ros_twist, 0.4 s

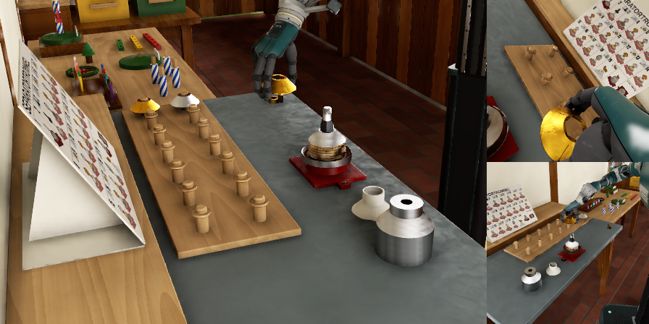R 455 -213 174, 3 3 -100, 100 1 3, 72, tips 15 3 124, 24 91 125, 6 89 125, -10 41 63, -21 39 57. Base. Camera 1467 656 615, -65 -63 -42, -68 73 -4

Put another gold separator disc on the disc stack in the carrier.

twist: {linear: {x: -0.046, y: 0.222, z: 0.016}, angular: {x: 0.01, y: 0.00, z: -0.07}}
gripper: {position: 0.070}
thumb: {thumb_x: 0.000, thumb_y: 0.000, thumb_z: 0.000}
index: {index_x: 0.000, index_y: 0.000, index_z: 0.000}
middle: {middle_x: 0.000, middle_y: 0.000, middle_z: 0.000}
ring: {ring_x: 0.000, ring_y: 0.000, ring_z: 0.000}
little: {little_x: 0.000, little_y: 0.000, little_z: 0.000}
cmd_vel: {linear: {x: 0.000, y: 0.000}, angular: {z: 0.000}}
